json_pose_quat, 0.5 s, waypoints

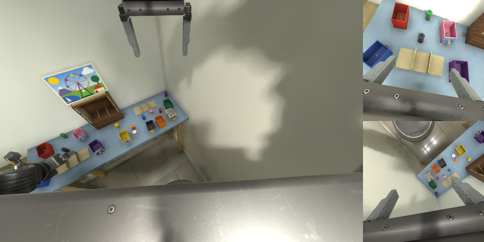R 440 30 513, 0 0 -100, 0 100 0, 110. L 301 545 115, 52 36 -78, 57 -82 0, 110. Base. Camera 120 -4 669, 55 -3 -84, -6 -100 0
{"right": {"position": [0.440, 0.030, 0.513], "rotation": [0.000, 0.000, -1.000, 0.000], "gripper": 0.110}, "left": {"position": [0.301, 0.545, 0.115], "rotation": [0.100, -0.899, -0.283, -0.318], "gripper": 0.110}, "base": [0.000, 0.000, 0.000]}

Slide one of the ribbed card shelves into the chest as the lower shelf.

{"left": {"position": [0.297, 0.541, 0.079], "gripper": 0.072}}
